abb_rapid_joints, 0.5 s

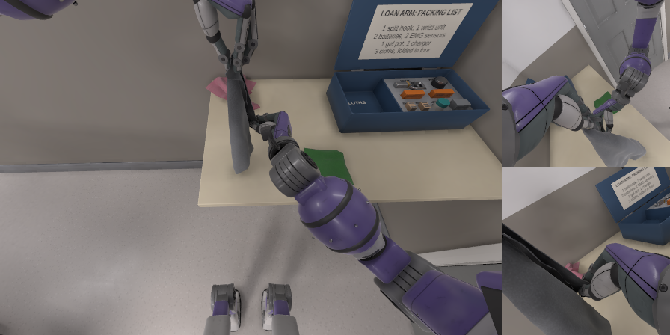R joints 36 21 -42 122 -22 -62 117, 514 -11 912, 58 67 -47, 76 -65 1, 0, tips 14 39 125, 20 50 125, 4 49 126, -13 47 122. L joints 114 38 -69 97 114 -74 -35, 472 28 1098, -1 -9 -100, 7 99 -9, 0, tips 14 -38 126, 20 -52 126, 4 -52 126, -12 -46 120. Torso joints 426. Base. Head 0 60. Camera 155 0 1290, 50 0 -87, 0 -100 0
T_ROB_R: MoveAbsJ [36.2,21.0,-42.1,122.4,-21.9,-61.6,117.2], vmax, fine, tool0;
T_ROB_R: g_MoveTo 0.0;
T_ROB_R: Set_thumb [14.3,39.0,125.0];
T_ROB_R: Set_index [20.4,49.9,125.5];
T_ROB_R: Set_middle [4.4,49.0,126.1];
T_ROB_R: Set_ring [-12.7,47.2,121.8];
T_ROB_L: MoveAbsJ [113.7,38.3,-69.0,97.0,114.2,-74.5,-35.0], vmax, fine, tool0;
T_ROB_L: g_MoveTo 0.0;
T_ROB_L: Set_thumb [13.9,-37.9,126.0];
T_ROB_L: Set_index [19.7,-51.5,125.8];
T_ROB_L: Set_middle [4.5,-52.4,126.5];
T_ROB_L: Set_ring [-11.6,-45.6,120.5];
Set_torso [425.5];
Set_base [0.0,0.0,0.0];
Set_head [-0.1,60.1];

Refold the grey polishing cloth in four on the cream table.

T_ROB_R: MoveAbsJ [43.5,34.9,-41.1,127.7,0.6,-62.6,107.9], vmax, fine, tool0;
T_ROB_R: Set_thumb [16.7,59.4,117.3];
T_ROB_R: Set_index [19.6,39.5,121.4];
T_ROB_R: Set_middle [4.7,42.4,122.6];
T_ROB_R: Set_ring [-12.7,47.7,121.7];
T_ROB_L: MoveAbsJ [113.0,35.0,-67.5,89.7,119.2,-83.0,-48.6], vmax, fine, tool0;
T_ROB_L: Set_thumb [17.2,-61.9,117.8];
T_ROB_L: Set_index [19.4,-38.9,121.1];
T_ROB_L: Set_middle [4.5,-46.1,123.8];
T_ROB_L: Set_ring [-11.6,-45.5,120.4];
